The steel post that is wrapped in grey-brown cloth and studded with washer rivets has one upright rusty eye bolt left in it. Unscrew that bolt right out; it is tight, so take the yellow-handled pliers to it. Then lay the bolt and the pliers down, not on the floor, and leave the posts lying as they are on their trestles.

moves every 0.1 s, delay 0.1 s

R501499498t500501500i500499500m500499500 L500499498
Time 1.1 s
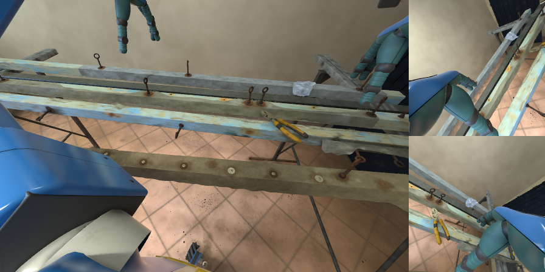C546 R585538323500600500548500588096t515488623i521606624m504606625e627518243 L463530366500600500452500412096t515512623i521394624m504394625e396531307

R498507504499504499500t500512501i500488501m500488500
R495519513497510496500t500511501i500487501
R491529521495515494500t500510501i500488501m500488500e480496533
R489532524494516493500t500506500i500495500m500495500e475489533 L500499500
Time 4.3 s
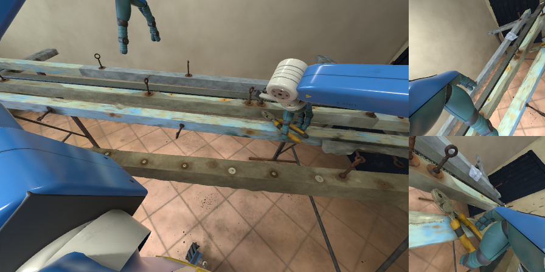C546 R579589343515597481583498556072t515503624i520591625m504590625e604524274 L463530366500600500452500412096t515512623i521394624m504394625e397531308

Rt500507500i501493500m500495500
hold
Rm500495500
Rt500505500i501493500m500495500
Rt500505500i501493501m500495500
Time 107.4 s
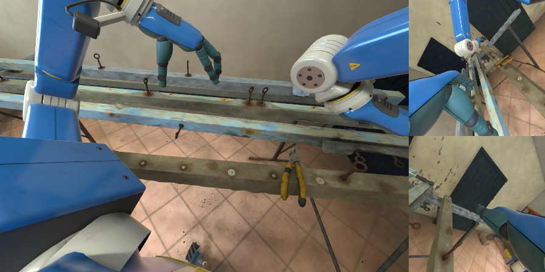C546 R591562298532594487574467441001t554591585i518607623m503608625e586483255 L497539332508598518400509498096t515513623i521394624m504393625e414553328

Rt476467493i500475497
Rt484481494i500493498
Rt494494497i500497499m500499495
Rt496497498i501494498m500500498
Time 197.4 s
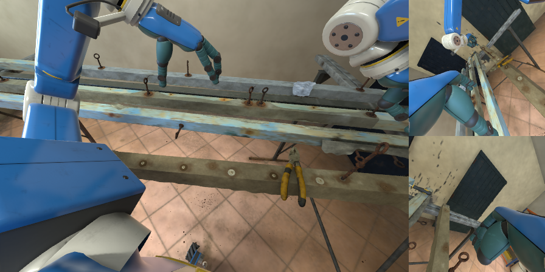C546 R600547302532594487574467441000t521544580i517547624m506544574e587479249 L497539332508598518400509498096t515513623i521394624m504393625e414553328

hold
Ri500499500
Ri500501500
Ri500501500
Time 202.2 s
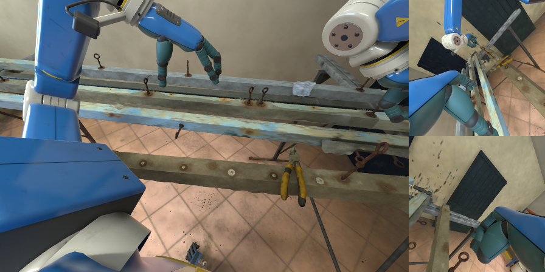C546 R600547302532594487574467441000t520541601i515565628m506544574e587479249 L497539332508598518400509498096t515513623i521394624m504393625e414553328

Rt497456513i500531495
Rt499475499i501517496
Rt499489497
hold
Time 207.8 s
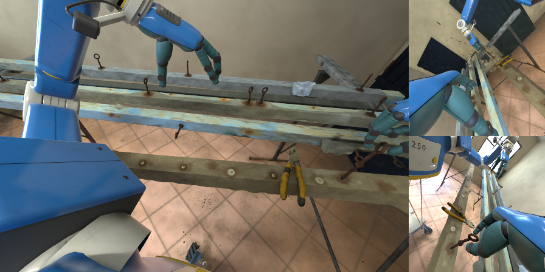C546 R597560301500600500412500547012t515528625i516567625m507543574e624500212 L497539332508598518400509498096t515513623i521394624m504393625e413554328

Ri500495500
Rt500505500i500495500
Rt499505500i500495500
Rt499505500i500495500
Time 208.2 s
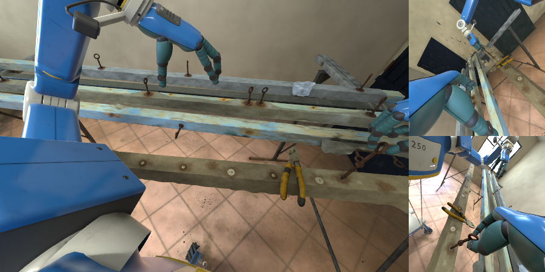C546 R597560301500600500412500547004t516533625i516561626m507543574e624500212 L497539332508598518400509498096t515513623i521394624m504393625e413554328

Rt500505500i501494500
Rt500505500i501494500
Rt500505500i501494500
Rt500502499i500497499
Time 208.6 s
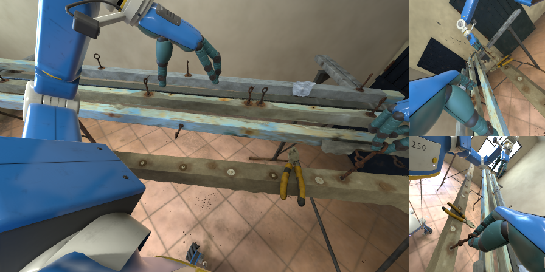C546 R597560301500600500412500547000t515539625i516555626m507543574e624500212 L497539332508598518400509498096t515513623i521394624m504393625e413554328

Rt501505498i501494498m500500499
Rt501505497i501494497m500500497
Rt501507498i501493498
Rm500500497
Rm500500497
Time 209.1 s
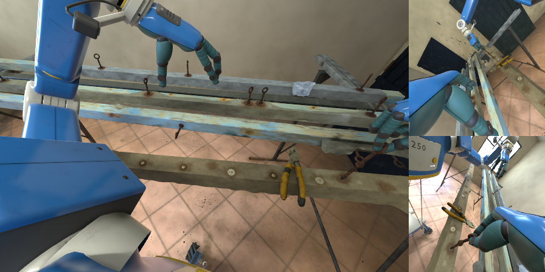C546 R597560301500600500412500547000t515541624i517552625m507543571e624500212 L497539332508598518400509498096t515513623i521394624m504393625e413554328

Rm500500497
R500499499500495500500m500500497
R500499499500478499500m500500497
R499499500500460499500m500500497
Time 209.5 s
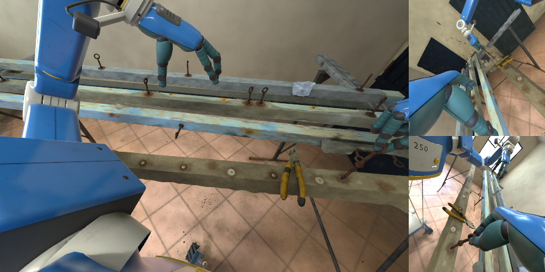C546 R597560301500600500411500546000t515541624i517552626m507543568e625500212 L497539332508598518400509498096t515513623i521394624m504393625e414554328

R498499501500452500500i501493497m500500497
R498499501500450500500t500507498i501492497m500501498e492504546
R498498499500450500500t500509497i501491497m500501498
R497498499500450500500t500511496i502489496
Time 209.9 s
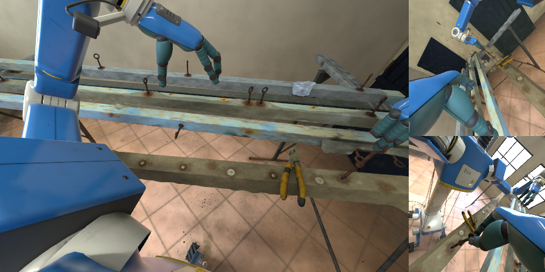C546 R596559302500600500402500479000t516541624i517552625m507544564e623501227 L497539332508598518400509498096t515513623i521394624m504393625e413553328

R497498498500451500500m500501499
R498498498500451499500t500507497i501492497e485500533
R498497497500450499500t500509497i501491497
R498497497500450499500
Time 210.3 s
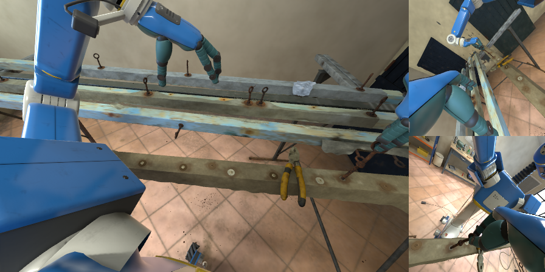C546 R596559302499600500431500428000t516541624i517551625m507545563e619503242 L496539332508598518400509498096t515513623i521394624m504393625e413553328

R498497497501450500500e482490517
R499497496501450500500t501511497i502489496e474476511
R499497496501451499500t501512496i502488495e469467504
R499497496500450499500t501514495i503486494e472469499
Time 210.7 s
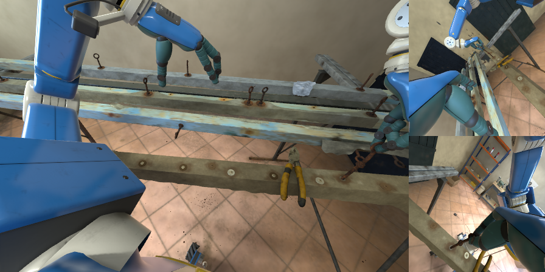C546 R595559301499600500492500400000t515541624i516552626m507545563e611498249 L496539332508598518400509498096t515513623i521394624m504393625e413553328

R500496496500451499500t501516494i503485494e479474493
R501497496500451500500e491483487
R502497496501450500500i500484493e502490482
R502499496500451500500e509495479
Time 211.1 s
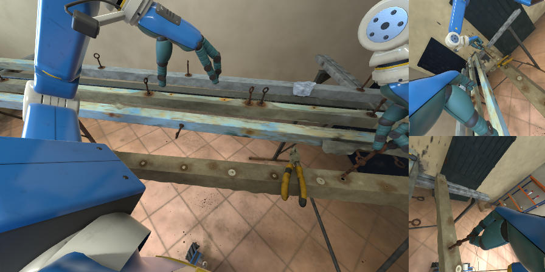C546 R595559300500600500557500418000t515543624i521550625m507545563e604488246 L497539332508598518400509498096t515513623i521394624m504393625e414553328

R502499496500451500500i497487494e513497476
R502499496500451500500t505513495i495491496e516500471
R501498497501450500500i494492496e520504466
R501497497501457500500t507511496
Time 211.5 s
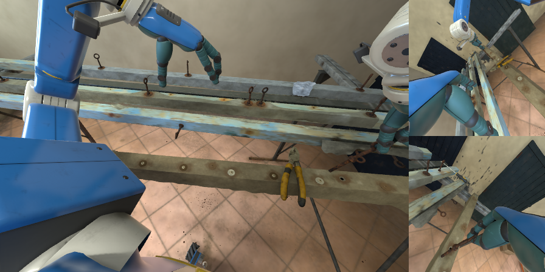C546 R595559300500600500596500473000t512547622i525545624m507545563e608487236 L497539332508598518400509498096t515513623i521394624m504393625e414553328

R501496497500473500500t509510496i498488494
R501496498
R500497499
Rt513513496
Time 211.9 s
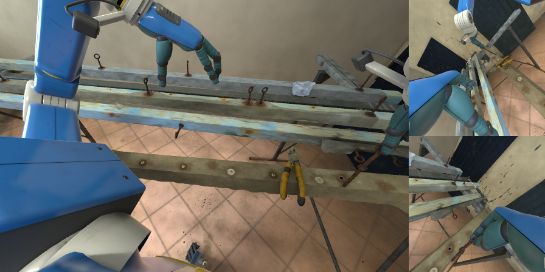C546 R595558300500600500599500514000t507545622i517547624m507545563e613489228 L497539332508598518400509498096t515513623i521394624m504393625e413553328

hold
hold
hold
hold
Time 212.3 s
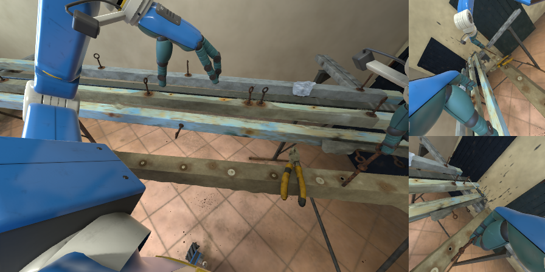C546 R595558300500600500599500513000t507545623i518547624m507545563e614488227 L497539332508598518400509498096t515513623i521394624m504393625e414553328

hold
hold
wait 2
Rt514513495
hold
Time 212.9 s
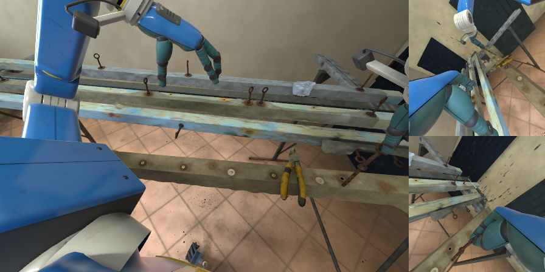C546 R595558300500600500599500513000t507545623i518547624m507545563e614488227 L497539332508598518400509498096t515513623i521394624m504393625e414553328

hold
hold
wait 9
Rt515514495i502489495
hold
